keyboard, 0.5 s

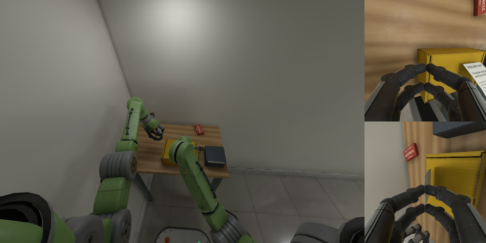R 18 561 404, 8 72 69, -7 69 -72, 0, tips 18 -6 146, 18 6 145, -18 5 145, -18 -6 146. L -142 607 487, 38 93 -4, 92 -38 -8, 0, tips 19 8 146, 18 -5 146, -18 -8 146, -18 5 146. Base. Camera 1604, 0 70 72, 100 0 0

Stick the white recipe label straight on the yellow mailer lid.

R> a28 r1 w7 k1
